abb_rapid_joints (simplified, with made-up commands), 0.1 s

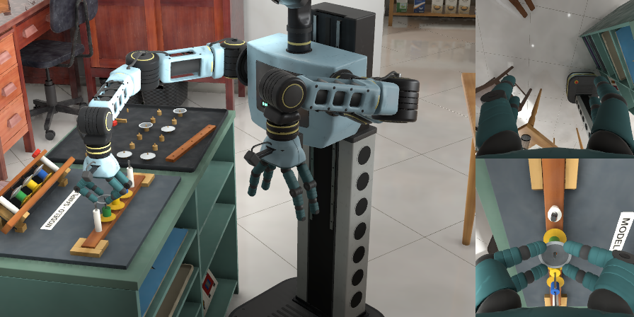R joints 94 22 -99 61 96 -85 93, 591 -148 77, 0 0 -100, 58 -81 0, 20, tips 19 -18 109, 19 18 109, -19 18 109, -19 -18 109. L joints 126 53 -111 68 -74 105 -77, 519 403 276, 0 0 -100, 0 -100 0, 112, tips 19 66 131, 19 -66 131, -19 -66 131, -19 66 131. Torso joints 602. Base. Camera 1387 1266 947, -59 -68 -43, -74 67 -2
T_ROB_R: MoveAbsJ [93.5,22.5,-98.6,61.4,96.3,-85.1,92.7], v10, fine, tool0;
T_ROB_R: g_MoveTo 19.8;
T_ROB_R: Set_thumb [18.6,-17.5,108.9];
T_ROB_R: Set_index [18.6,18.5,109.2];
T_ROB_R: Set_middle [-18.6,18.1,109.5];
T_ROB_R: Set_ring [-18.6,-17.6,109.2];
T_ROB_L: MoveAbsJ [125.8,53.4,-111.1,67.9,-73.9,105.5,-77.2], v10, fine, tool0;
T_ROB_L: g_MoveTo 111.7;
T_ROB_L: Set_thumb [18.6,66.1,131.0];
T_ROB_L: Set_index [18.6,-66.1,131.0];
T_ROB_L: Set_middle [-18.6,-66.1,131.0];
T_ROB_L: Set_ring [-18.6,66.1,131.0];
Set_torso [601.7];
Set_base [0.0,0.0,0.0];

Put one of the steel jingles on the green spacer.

T_ROB_R: MoveAbsJ [91.8,22.2,-98.9,61.0,95.4,-83.5,92.6], v100, fine, tool0;
T_ROB_R: g_MoveTo 4.9;
T_ROB_R: Set_thumb [18.6,-15.4,107.7];
T_ROB_R: Set_index [18.6,16.1,107.3];
T_ROB_R: Set_middle [-18.6,14.3,107.7];
T_ROB_R: Set_ring [-18.6,-15.3,107.3];
